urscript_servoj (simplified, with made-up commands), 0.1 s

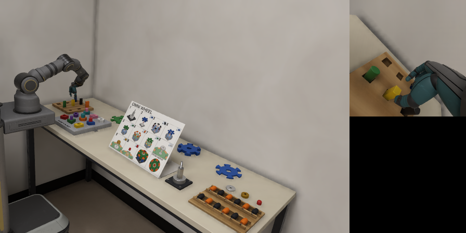R joints 2 62 38 70 4 44 -78, 524 281 895, 0 0 -100, 1 100 0, 25, tips 13 13 104, 12 66 105, 6 36 62. Torso joints 589. Base. Camera -680 -1651 1597, 74 58 -33, 65 -75 13
servoj([0.0380, 1.0738, 0.6582, 1.2176, 0.0773, 0.7664, -1.3533])
rq_move(175)
set_thumb([0.013, 0.013, 0.104])
set_index([0.012, 0.066, 0.105])
set_middle([0.006, 0.036, 0.062])
set_torso([0.589])
set_base([0.000, 0.000, 0.0000])

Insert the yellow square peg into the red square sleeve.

servoj([0.0386, 1.0754, 0.6580, 1.2214, 0.0772, 0.7616, -1.3549])
rq_move(183)
set_thumb([0.013, 0.016, 0.104])
set_index([0.012, 0.063, 0.105])
set_middle([0.006, 0.036, 0.063])
set_base([0.000, 0.000, -0.0001])
